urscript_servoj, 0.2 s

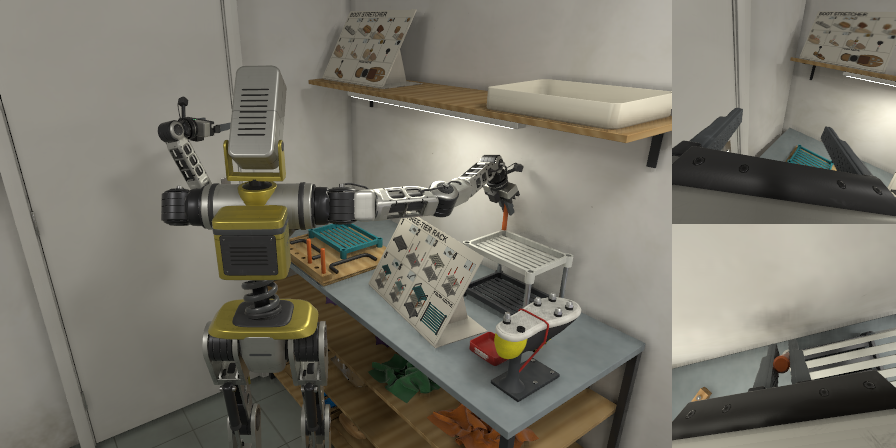R joints 71 72 -49 38 59 -71 19, 428 -777 270, 28 -42 -87, -83 -55 0, 15. L joints 63 -2 20 124 31 -109 -18, 491 220 575, 90 -43 -7, -43 -90 -7, 110. Torso joints 482. Base. Camera -1224 -275 914, 92 5 -38, 4 -100 -3
servoj([1.2393, 1.2562, -0.8582, 0.6636, 1.0253, -1.2306, 0.3399]) # right
rq_move(221) # right
servoj([1.1012, -0.0416, 0.3550, 2.1682, 0.5428, -1.9017, -0.3064]) # left
rq_move(0) # left
set_torso([0.482])
set_base([0.000, 0.000, 0.0000])

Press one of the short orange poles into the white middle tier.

rq_move(158) # right
set_base([0.000, 0.000, 0.0004])
